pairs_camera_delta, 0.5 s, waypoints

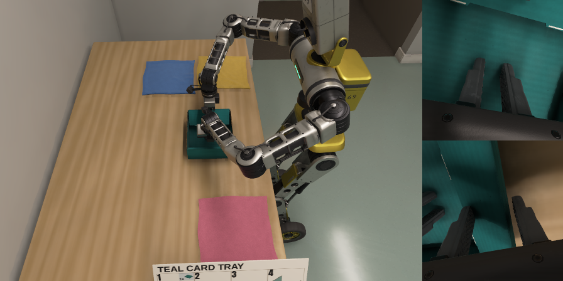R -8 -119 1444, 0 68 73, -5 -73 68, 46. L -5 -13 1418, -2 30 95, 100 -4 3, 20. Base. Camera 1128, 0 -61 -79

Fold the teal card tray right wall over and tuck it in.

R: position x=-2 y=+2 z=+6 rotation rx=+1.7 ry=+0.1 rz=-0.1 grip=-13 | L: position x=+0 y=+8 z=+10 rotation rx=-0.2 ry=+0.1 rz=-0.2 | base forward=+0 left=+0 turn_left=+0.0
